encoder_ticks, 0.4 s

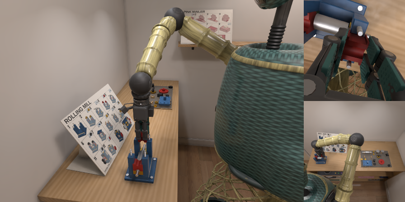R joints 120 -4 73 112 113 62 80, 433 277 163, 0 0 -100, 45 -90 0, 31. Torso joints 656. Base. Camera 43 771 624, 51 -74 -44, -83 -56 -1
3417,1998,2873,3328,3338,2756,2956,31,656,0,0,2048

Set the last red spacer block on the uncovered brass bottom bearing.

3394,1979,2837,3330,3300,2722,2975,20,656,0,0,2048
